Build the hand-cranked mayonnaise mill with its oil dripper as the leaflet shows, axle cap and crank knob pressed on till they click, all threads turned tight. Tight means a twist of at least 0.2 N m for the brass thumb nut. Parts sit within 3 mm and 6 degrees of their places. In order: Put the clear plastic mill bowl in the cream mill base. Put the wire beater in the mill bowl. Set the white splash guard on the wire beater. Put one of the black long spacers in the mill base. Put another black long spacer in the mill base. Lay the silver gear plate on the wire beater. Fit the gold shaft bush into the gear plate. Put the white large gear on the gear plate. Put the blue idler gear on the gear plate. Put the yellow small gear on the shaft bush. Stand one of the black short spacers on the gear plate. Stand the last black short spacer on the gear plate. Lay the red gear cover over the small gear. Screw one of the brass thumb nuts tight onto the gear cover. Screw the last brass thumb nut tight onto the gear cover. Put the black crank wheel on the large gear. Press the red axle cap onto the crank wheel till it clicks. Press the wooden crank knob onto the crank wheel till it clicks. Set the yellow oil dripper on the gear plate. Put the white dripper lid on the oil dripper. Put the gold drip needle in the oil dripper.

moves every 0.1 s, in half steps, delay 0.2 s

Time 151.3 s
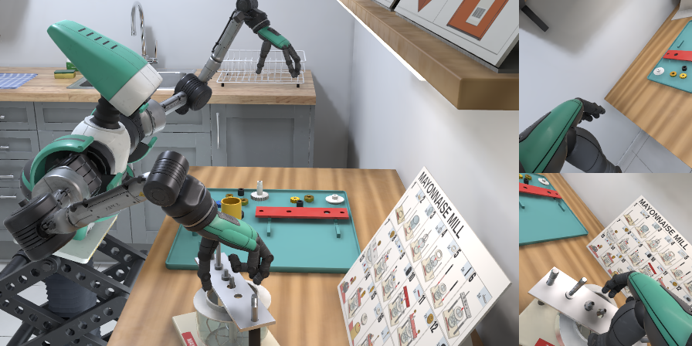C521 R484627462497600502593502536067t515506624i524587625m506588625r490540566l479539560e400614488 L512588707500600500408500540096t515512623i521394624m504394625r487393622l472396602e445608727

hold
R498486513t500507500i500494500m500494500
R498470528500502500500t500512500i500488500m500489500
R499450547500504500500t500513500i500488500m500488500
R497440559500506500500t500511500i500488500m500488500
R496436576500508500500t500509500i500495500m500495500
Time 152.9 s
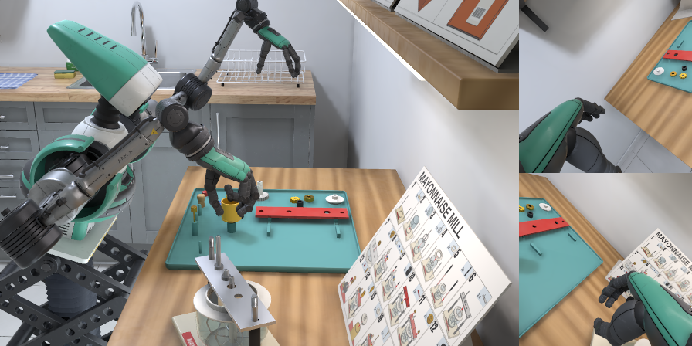C521 R482618514498600501598502517026t515527624i524567625m506567625r490540566l479539559e394617487 L512588707500600500408500540096t515512623i521394624m504394625r487393622l472396602e445608727

R494526607500512500500
R494526607500510500500e535476506
R494526610500510500500e543466509
R494526610501512499500e553458514
R494528607500512500500e561456517
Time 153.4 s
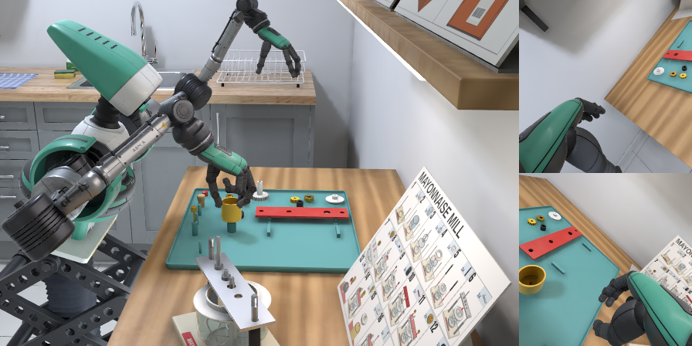C521 R481625539498600501600502508028t515525624i523568626m506569625r490540566l478539560e399614488 L512588706500600500408500540096t515512623i521394624m504394625r487393622l472396602e444608727

R494526607500510500500e571448528
R494528607500510500500
R493526609501512499500
R493528609503512500500
R494530607501512501500e590446573
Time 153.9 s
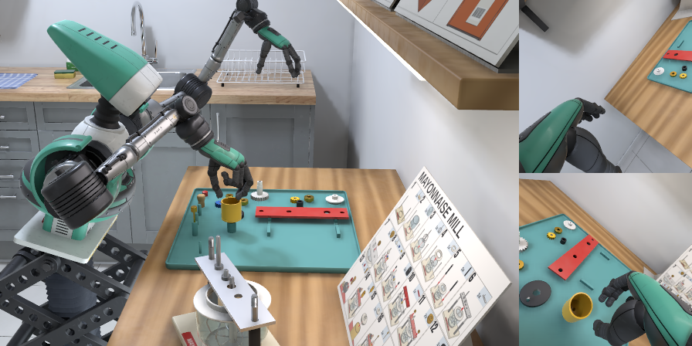C521 R480632570499600500600501497028t515525624i523568626m506569625r490540566l478539560e416602493 L512588706500600500408500540096t515512623i521394624m504394625r487393622l472396602e445608727

R496532606500512500500e585446582
R496534606500512500500e583454595
R493536606500510500500e577464603
R494536605500510500500e569472610
R496534603501510499500e560482615
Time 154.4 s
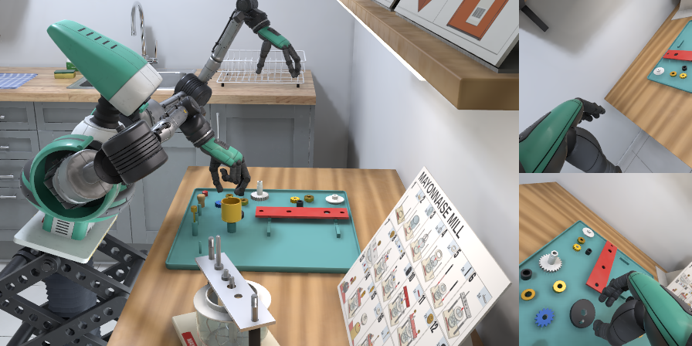C521 R478640598499600500599501487028t515525624i523568626m506569625r490540566l478539560e439589513 L512588707500600500408500540096t515512623i521394624m504394625r487393622l472396602e444608727

R496530598501510499500e548486610
R495528585501510499500e537496598
R495520563
R496514544501504499500
R499506523
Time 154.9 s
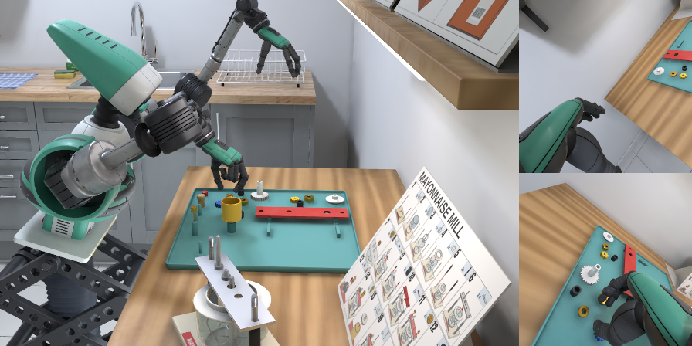C521 R477649622500600500597500478028t515525624i523568626m506569625r490540566l478539560e453584541 L512588707500600500408500540096t515512623i521394624m504394625r487393622l472396602e444608727

hold
R499500499500500500500
hold
hold
R501510499
R502522496
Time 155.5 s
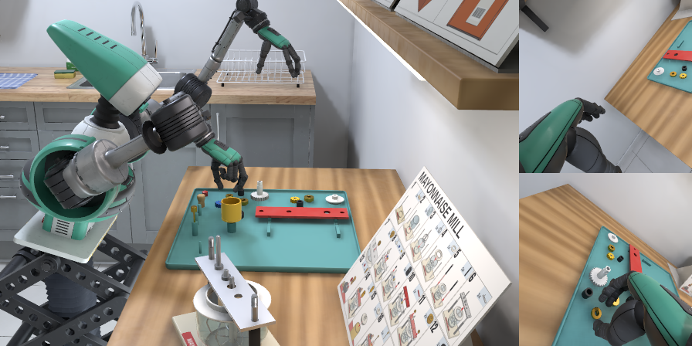C521 R477650626500600500597500476028t515525624i523568626m506569625r490540566l478539560e455584548 L512588707500600500408500540096t515512623i521394624m504394625r487393622l472396602e444608727

R502526496
R501522499
R500514500
hold
hold
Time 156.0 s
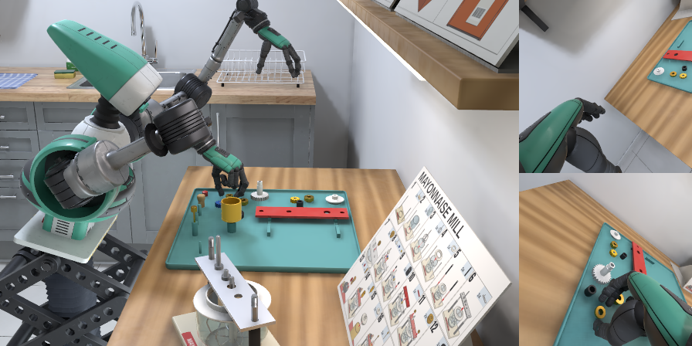C521 R478655626500600500597500477028t515525624i523568626m506569625r490540566l478539560e456586548 L512588707500600500408500540096t515512623i521394624m504394625r487393622l472396602e444608727

hold
Rt500504500i500494499m500495500
hold
Rt500504500i500494500m500495500
Rt500504500i500496500m500495500
Ri500496500m500495500
Rt500504500i500495500m500495500
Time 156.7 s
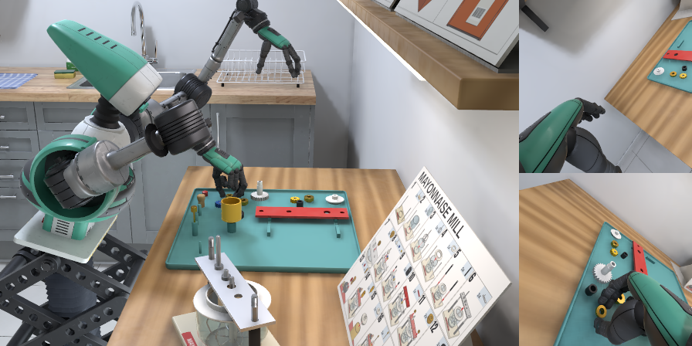C521 R478655626500600500597500477020t515529624i523563625m506564625r490540566l478539560e457587548 L512588707500600500408500540096t515512623i521394624m504394625r487393622l472396602e444608727

Rt500501500i500499500m500499500
Rt501506498i500498499m500498498r500500499l501500499
Rt501511497i499497498m500496498r500500497l501500497
Rt501512496i499495498
Rt501511497i499494498m499494498r500500497l501500497
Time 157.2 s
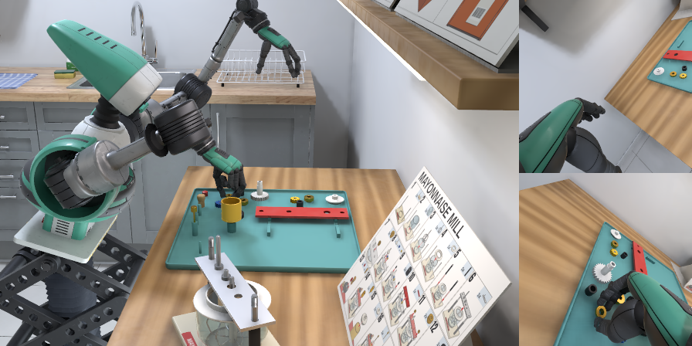C521 R478655626500600500597500477016t515530625i524560626m506560626r490540566l479539559e456587548 L512588707500600500408500540096t515512623i521394624m504394625r487393622l472396602e444608727

Rr500500497l501500498
Rl500500498
Rr500500497l500500498
hold
R500488500m501496498r500501497l500501498
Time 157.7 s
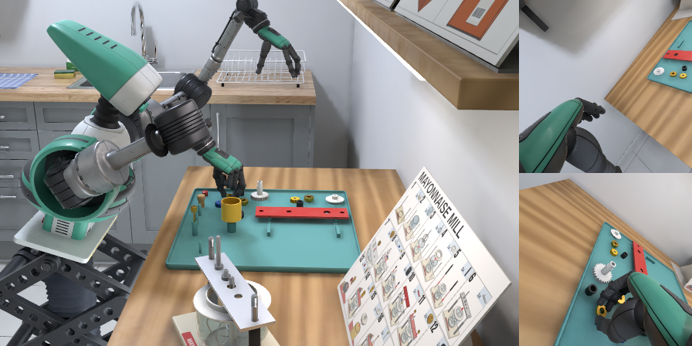C521 R478655626500600500597500477012t515532624i524560625m506559625r490540562l479539555e457587548 L512588707500600500408500540096t515512623i521394624m504394625r487393622l472396602e444608727

R499470499
R500456482e483480475
R501452453r500501498l500501498
R504450424
R504450405500502500500
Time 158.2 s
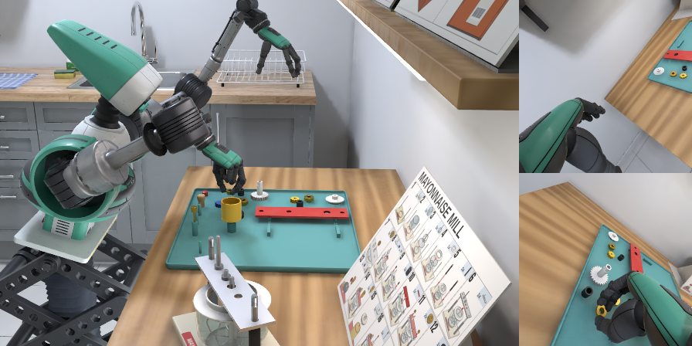C521 R478650624500600500597500477013t515532624i524560625m507559625r490541558l479540553e455585546 L512588707500600500408500540096t515512623i521394624m504394625r487393622l472396602e444608727

R504450397i498494498r499501499l500501500e447502397
R503452395e440508398
R504452394500502500500e433516402
R504454394e431524408
R504458391499502501500e429534415
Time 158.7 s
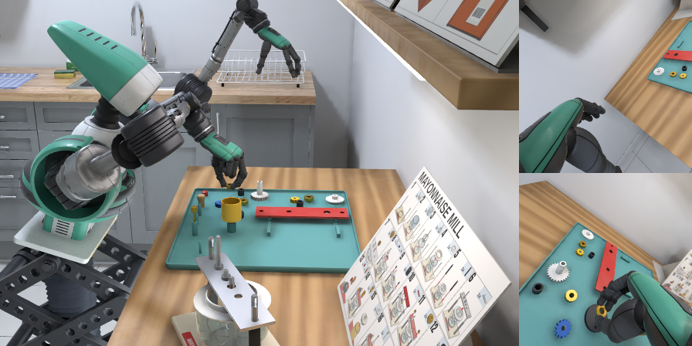C521 R479639604500600501597500476013t515532624i524560625m507559625r490542556l478542551e444585522 L512588706500600500408500540096t515512623i521394624m504394625r487393622l472396602e445608727

R504462391499502501500e426536424
R503468390e424544431
R506470390e422544441
R505474388500502500500
R505474388
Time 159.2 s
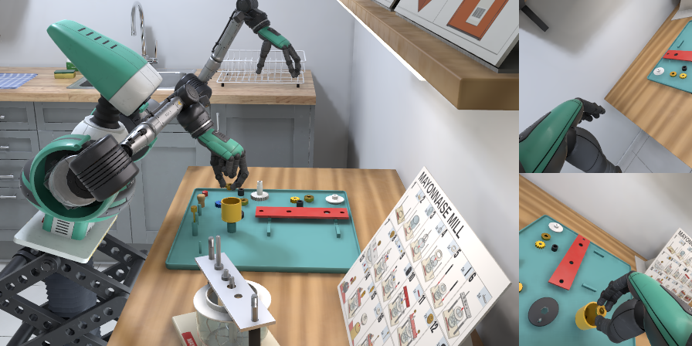C521 R479629576500600501597501474013t515532624i524560625m507559625r490542556l478542551e425593500 L512588707500600500408500540096t515512623i521394624m504394625r487393622l472396602e444608728

R505474388499504499500
R506472387
R505472388
R505474388499502501500
R505474388
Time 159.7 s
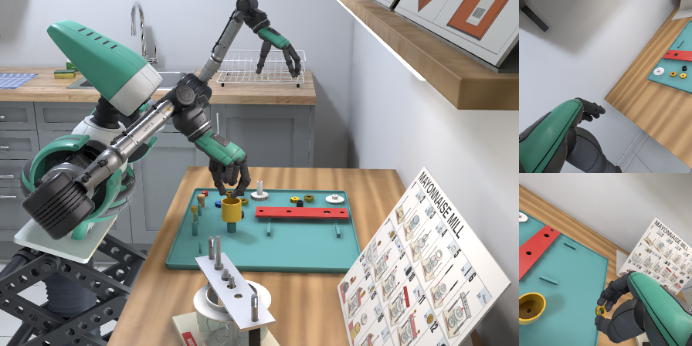C521 R481621545500600501596501473013t515532624i524560625m507559625r490542556l478542551e407607490 L512588706500600500408500540096t515512623i521394624m504394625r487393622l472396602e444608727

R505474386
R505474386499502499500
R505474388
R505474388499502499500
R505472388
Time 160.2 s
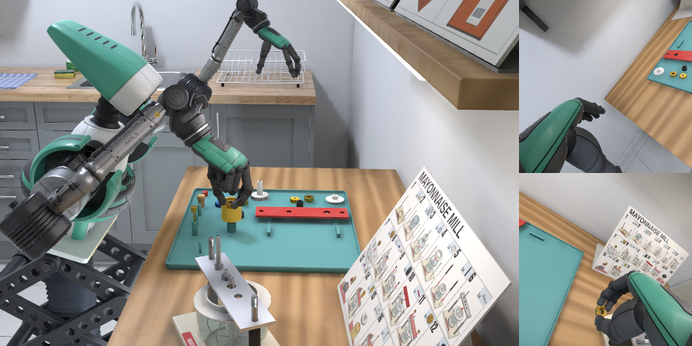C521 R482615515499600501596501472013t515532624i524560625m507559625r490542556l478542551e397614487 L512588707500600500408500540096t515512623i521394624m504394625r487393622l472396602e444608727

R505474388500504500500
R505474388
R505482388
R504496391497502500500
R504522405
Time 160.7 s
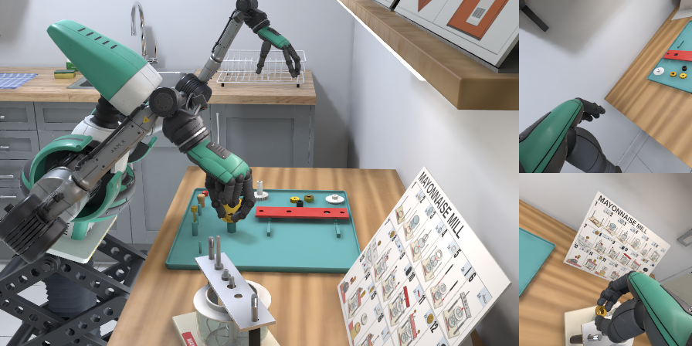C521 R483609490499600502595502470013t515532624i524560625m507559625r490542556l478542551e396615487 L512588706500600500408500540096t515512623i521394624m504394625r487393622l472396602e444608727

R504548424
R503556444
R502546460499502499500
R501528477
hold
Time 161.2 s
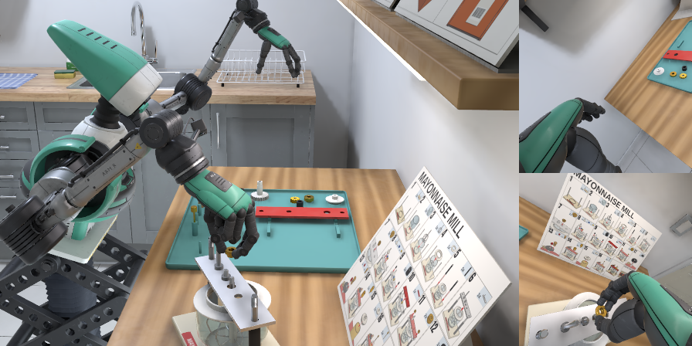C521 R484616464498600502595502469013t515532624i524560625m507559625r490542556l478542551e396616487 L512588706500600500408500540096t515512623i521394624m504394625r487393622l472396602e444608727

hold
hold
hold
R499506501
R497512503
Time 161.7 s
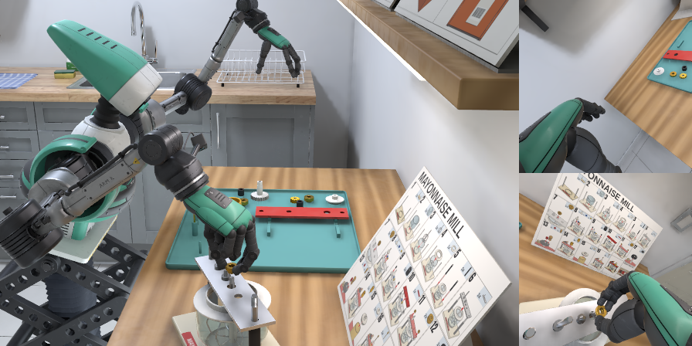C521 R484619462499600501595501469013t515532624i524560625m507559625r490542556l478542551e394617487 L512588707500600500408500540096t515512623i521394624m504394625r487393622l472396602e444608727

R497516503
R499512501t502510497i499493498m499497499r500501500
hold
R500504500
hold
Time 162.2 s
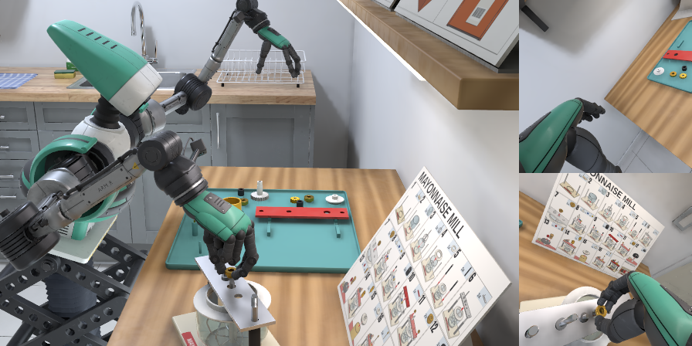C521 R484622462499600501595501469013t515532624i524560625m506559625r490542556l478542551e393618487 L512588707500600500408500540096t515512623i521394624m504394625r487393622l472396602e444608727

hold
R499508499
R499514499
R499518499
R499516499
